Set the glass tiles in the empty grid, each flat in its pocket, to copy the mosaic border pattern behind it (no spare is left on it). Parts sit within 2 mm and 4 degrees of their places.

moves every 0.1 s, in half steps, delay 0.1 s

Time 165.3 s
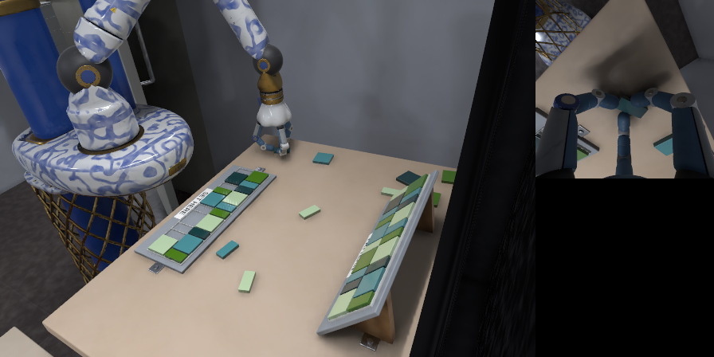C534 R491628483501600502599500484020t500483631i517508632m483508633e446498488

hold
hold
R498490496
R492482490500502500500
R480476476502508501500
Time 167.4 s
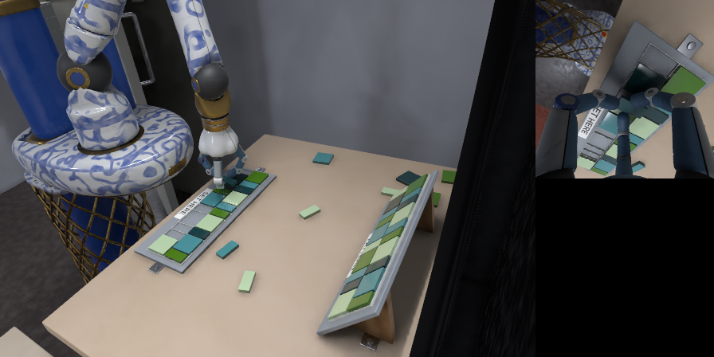C534 R457623443493600506585509448020t500483631i517508632m483507632e439486462

hold
hold
R500502500502500504500
R500504500506502509500
R501508498506502509500
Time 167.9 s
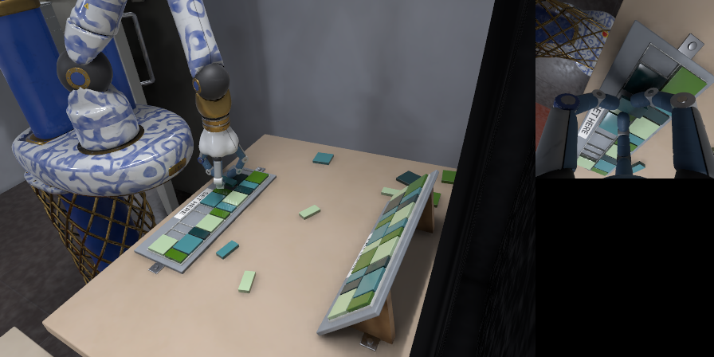C534 R457623443492599507585511448020t500483631i517508632m483507632e440486462

R501512498505502506500
hold
R500504500
hold
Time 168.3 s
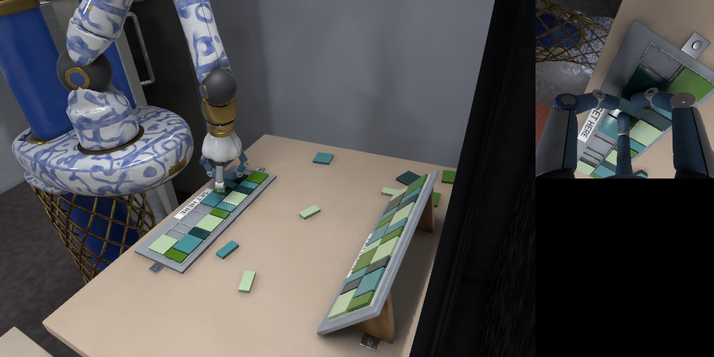C534 R457625443487599510584517448020t500483631i517508632m483507632e443489461

R500502500
hold
hold
hold
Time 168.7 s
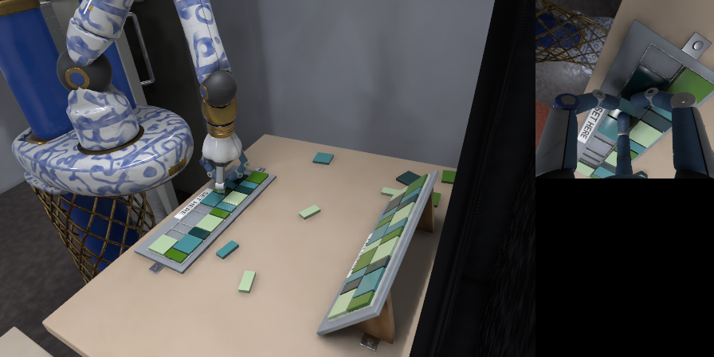C534 R457625443487599510584517448020t500483631i517508632m483507632e443489461

hold
hold
R500498500
hold
Ri493499496
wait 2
Rt500501500i496499498m503499498
Rt500500501i500499500m501500500
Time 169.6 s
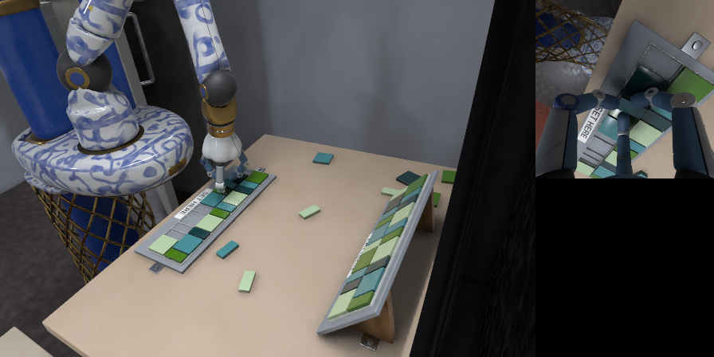C534 R457625443487599510584517448020t500483631i517508632m483507633e443489461

Rt500499500i501501500m499501500
Rt500498500i502501500m498501500
Rt500497500i503502500m497502500
Rt500495501i503503500m496503500
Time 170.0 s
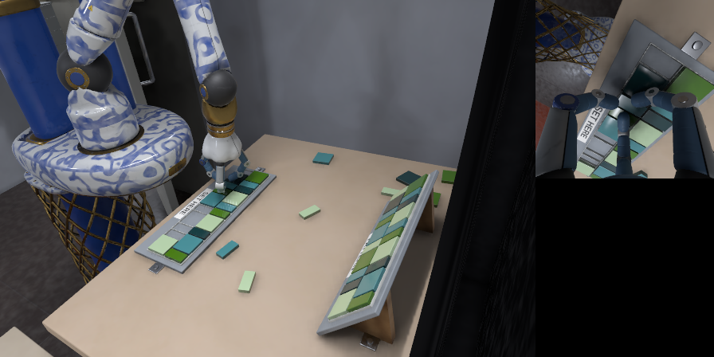C534 R457625443487599510584517448022t500482631i518508632m482508633e443489461

Rt500495501m497503500
Ri501502500
hold
Ri500501500m500501500
hold
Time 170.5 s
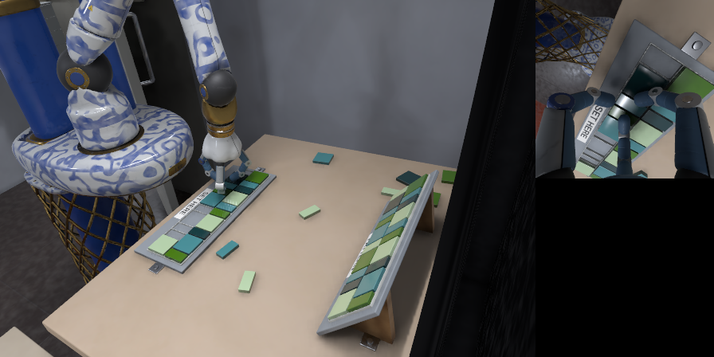C534 R457625443487599510584517448031t500476632i520512632m479512633e443489461

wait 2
R505490496500496500500t500497500i503502500m498502500
R513478492501492498500
R531474480501480496500m498501500
R550474466500466493500
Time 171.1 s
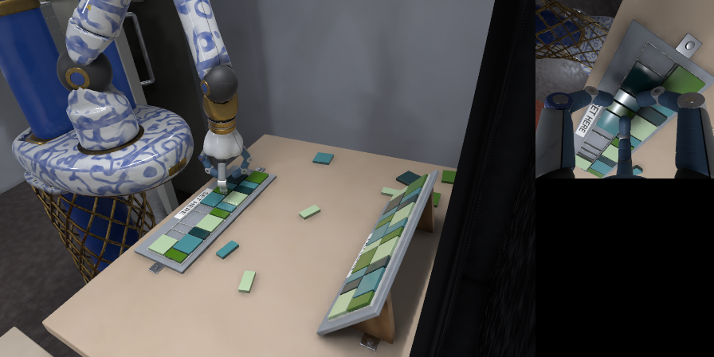C534 R459622441487599510586516452036t500474632i523513633m478513633e442488461

R572478452502452489500
R588484439502440487500
R599492430500430486500e528526466
R605498429499428487500
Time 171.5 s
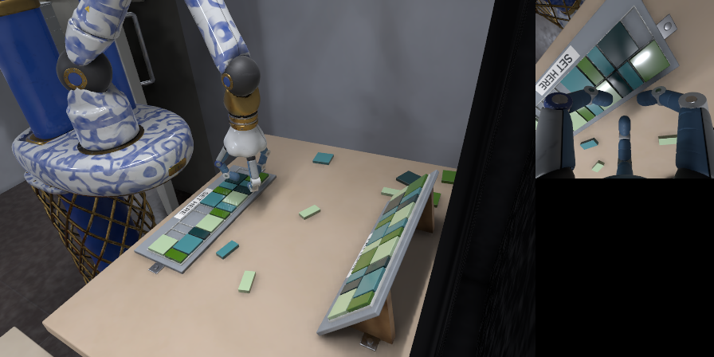C534 R476618430492599507599509488037t500474632i523513633m477513633e443489456

R601506434497430486500
R592512437496436488500
R574516449497448491500
R558520462497460493500
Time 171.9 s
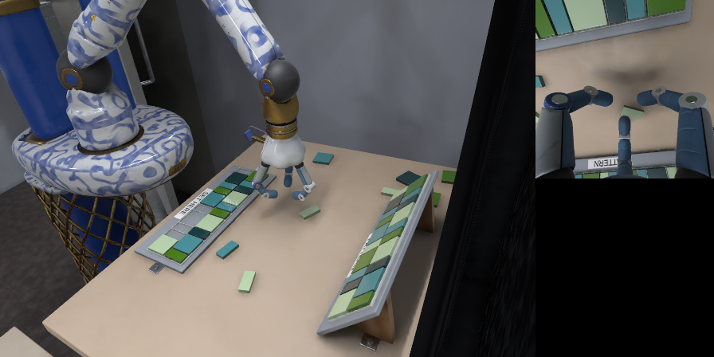C534 R496619416498600502593501537037t500474632i523513633m477513633e450497447

R536522476497474493500
R518520488499486494500
R508512496
R504506498
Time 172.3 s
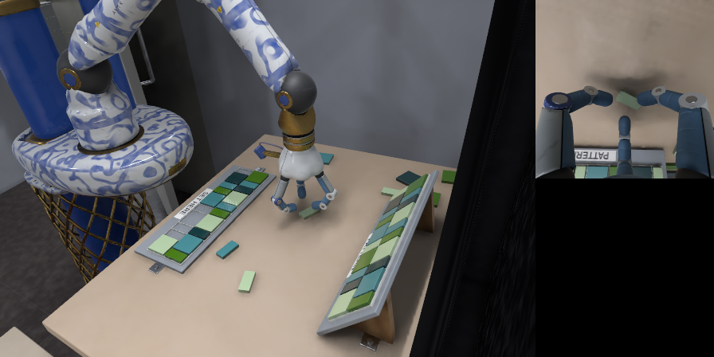C534 R503623411501600501585499552037t500474632i523513633m477513633e454503442

R502502501498500499500
hold
hold
hold
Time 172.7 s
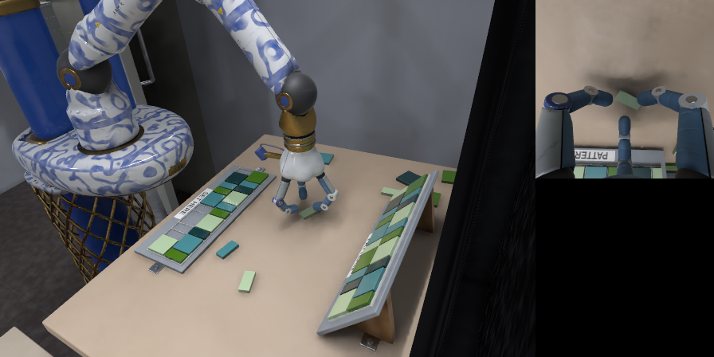C534 R503623411501600501585499552037t500474632i523513633m477513633e454504442

hold
R501510498
R501518498
R501522498
R500520500
